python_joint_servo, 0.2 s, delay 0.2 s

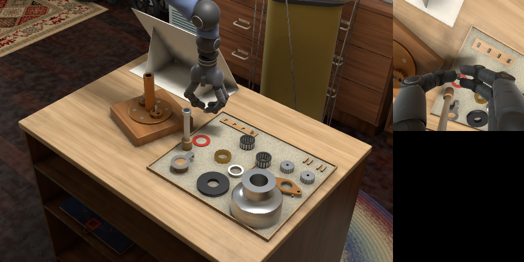R joints 88 49 -111 114 -71 -10 69, 640 -287 94, -1 -1 -100, 9 100 -1, 4, tips 0 -15 159, 15 12 160, -15 13 160. Torso joints 839. Base. Camera 2101 -10 1175, -77 -16 -62, -21 98 0
arm.servo_j([1.540, 0.861, -1.933, 1.990, -1.240, -0.175, 1.201])
arm.gripper.move(0.004)
arm.move_thumb(0.000, -0.015, 0.159)
arm.move_index(0.015, 0.012, 0.160)
arm.move_middle(-0.015, 0.013, 0.160)
torso.move(0.839)
base.move(0.000, 0.000, 0.000)

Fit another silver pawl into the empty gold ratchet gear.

arm.servo_j([1.560, 0.936, -1.900, 1.975, -1.279, -0.136, 1.653])
arm.gripper.move(0.002)
arm.move_thumb(0.000, -0.013, 0.158)
arm.move_middle(-0.015, 0.011, 0.159)
torso.move(0.837)
